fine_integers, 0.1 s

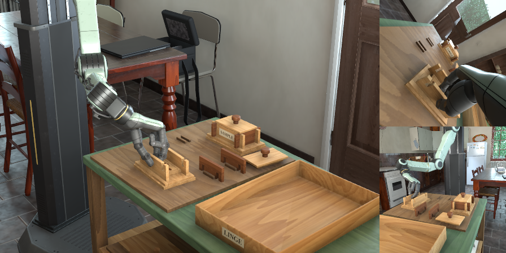R 617 -248 68, 36 -8 -93, 28 96 3, 4, tips 20 43 148, 31 66 150, 7 66 150, -14 52 68. Base. Camera 1750 -1532 913, -56 73 -39, 79 61 0
61741,-24826,6844,4034,27322,-329,402,1952,4284,14829,3120,6622,14994,709,6570,15005,-1420,5191,6765,0,0,0

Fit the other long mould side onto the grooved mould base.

61904,-24927,6515,4065,27567,-337,0,2352,6704,13923,2790,5443,14530,661,5208,14311,-1423,5199,6768,-1,0,-2
